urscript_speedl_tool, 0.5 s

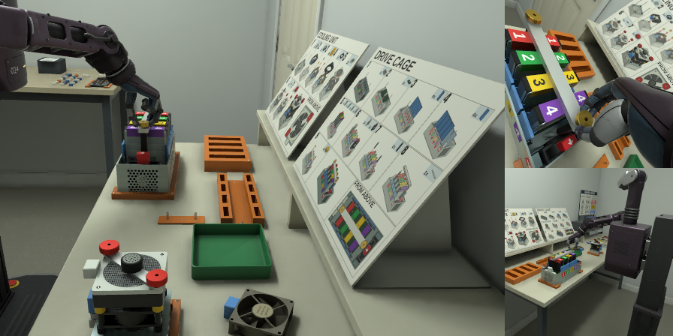R -238 281 960, -2 100 -1, 80 2 59, 19, tips 12 24 104, 20 55 105, 6 55 105, -9 36 47, -18 35 43. Base. Camera 458, 2 37 93, 100 -6 0

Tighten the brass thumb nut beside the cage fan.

speedl(in_tool([0.004, 0.003, 0.001, 0.00, 0.02, 1.93]), a=5)
rq_move(244)
set_thumb([0.000, 0.000, 0.000])
set_index([0.000, 0.000, 0.000])
set_middle([0.000, 0.000, 0.000])
set_ring([0.000, 0.000, 0.000])
set_little([0.000, 0.000, 0.000])
set_base([0.000, 0.000, 0.000])
